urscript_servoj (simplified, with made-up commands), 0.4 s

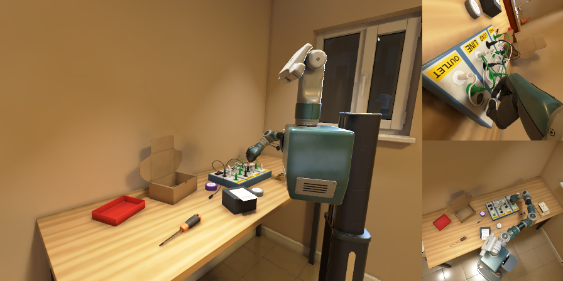R joints 91 111 -103 64 140 -73 -129, 270 -688 80, 39 -22 -89, 49 87 0, 0, tips 18 37 106, 19 56 108, 7 44 74, -10 40 66, -21 39 60. Torso joints 667. Base. Camera 170 722 453, 26 -95 -16, -96 -27 2
servoj([1.5958, 1.9366, -1.7938, 1.1090, 2.4441, -1.2814, -2.2466])
rq_move(255)
set_thumb([0.018, 0.037, 0.106])
set_index([0.019, 0.056, 0.108])
set_middle([0.007, 0.044, 0.074])
set_ring([-0.010, 0.040, 0.066])
set_little([-0.021, 0.039, 0.060])
set_torso([0.667])
set_base([0.000, 0.000, 0.0000])

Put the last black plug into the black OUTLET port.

servoj([1.6208, 1.9290, -1.8795, 1.1006, 2.4804, -1.2440, -2.2936])
set_index([0.019, 0.057, 0.108])
